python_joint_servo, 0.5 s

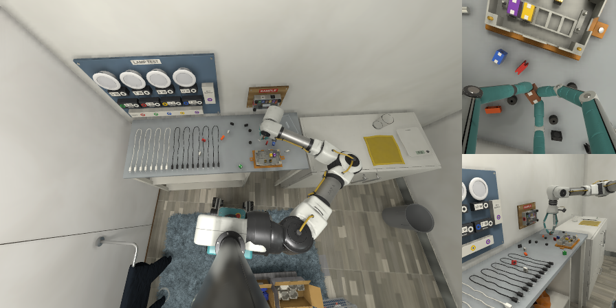R joints 80 45 -84 116 75 -89 -17, 586 -146 77, 8 1 -100, 5 100 1, 13, tips 0 -18 199, 2 1 199, -15 9 199. Torso joints 340. Base. Camera 108 6 1042, 34 4 -94, 10 -99 0
arm.servo_j([1.397, 0.783, -1.469, 2.018, 1.311, -1.546, -0.293])
arm.gripper.move(0.013)
arm.move_thumb(0.000, -0.018, 0.199)
arm.move_index(0.002, 0.001, 0.199)
arm.move_middle(-0.015, 0.009, 0.199)
torso.move(0.340)
base.move(0.000, 0.000, 0.000)

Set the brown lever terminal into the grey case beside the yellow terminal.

arm.servo_j([1.301, 0.923, -1.483, 2.306, 1.204, -1.631, 0.641])
arm.gripper.move(0.000)
arm.move_thumb(0.000, -0.013, 0.197)
arm.move_index(-0.005, -0.002, 0.196)
arm.move_middle(-0.008, 0.004, 0.197)
